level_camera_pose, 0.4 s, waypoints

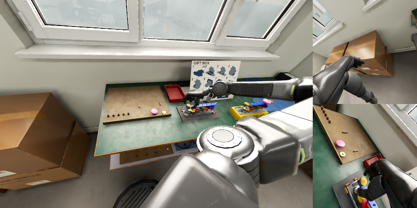R 253 463 443, 0 100 0, -68 0 73, 24, tips 15 20 124, 16 74 125, 6 43 73, -10 41 63, -22 39 56. L -447 311 16, 0 100 0, 71 0 -70, 96, tips 15 12 123, 21 -106 124, 4 -106 125, -13 -107 122, -28 -104 102. Base. Head -46 41. Camera 559, 7 73 68, 99 -10 0
R563616361500600500432500573024t500500500i500500500m500500500r500500500l500500500 L388578254500600500571500430096t500500500i500500500m500500500r500500500l500500500 B500500500 E500500

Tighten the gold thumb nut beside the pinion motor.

R563614361500600500432500573025i499500500r500499503l501500503
